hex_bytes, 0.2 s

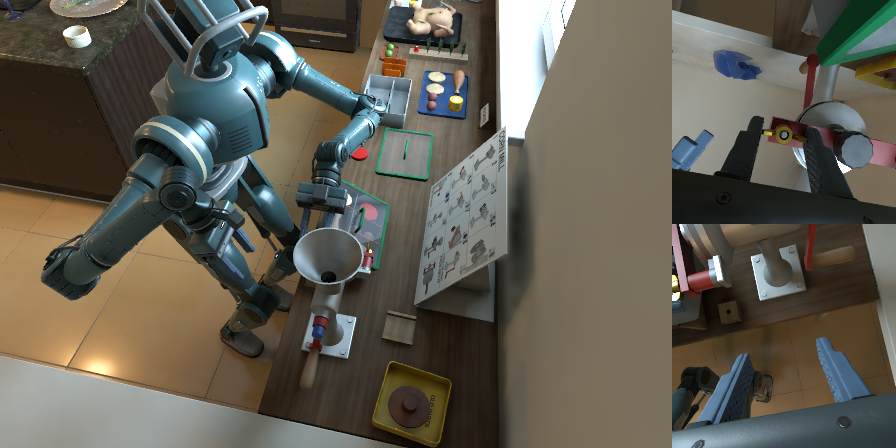R -184 775 558, 41 91 -8, -21 1 -98, 60. L -46 828 659, -19 38 -90, 98 2 -20, 38. Base. Camera 1020, 0 76 65, 100 0 0

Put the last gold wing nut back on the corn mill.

80080080080080080074F7F38047FE74D8039B9BCE800800800
